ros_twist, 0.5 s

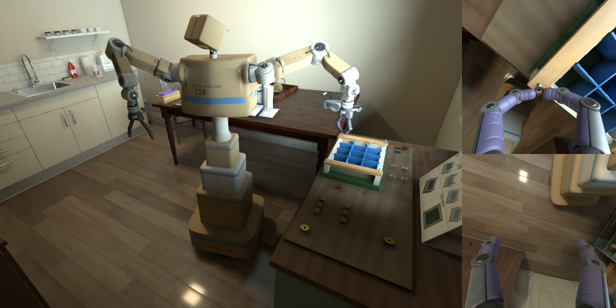R 295 -367 148, 0 0 -100, 0 100 0, 126, tips 0 -74 146, 0 74 147. L -13 703 112, 0 0 -100, 87 49 0, 9, tips 0 13 130, 0 -12 130. Base. Camera 1336 512 713, -82 -28 -49, -29 96 -6

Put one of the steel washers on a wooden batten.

right_twist: {linear: {x: 0.000, y: 0.000, z: 0.000}, angular: {x: 0.00, y: 0.00, z: 0.00}}
right_gripper: {position: 0.126}
right_thumb: {thumb_x: 0.000, thumb_y: 0.000, thumb_z: 0.000}
right_index: {index_x: 0.000, index_y: 0.000, index_z: 0.000}
left_twist: {linear: {x: 0.002, y: 0.000, z: -0.024}, angular: {x: 0.00, y: 0.00, z: 0.00}}
left_gripper: {position: 0.000}
left_thumb: {thumb_x: 0.000, thumb_y: 0.000, thumb_z: 0.000}
left_index: {index_x: 0.000, index_y: 0.000, index_z: 0.000}
cmd_vel: {linear: {x: 0.000, y: 0.000}, angular: {z: 0.000}}
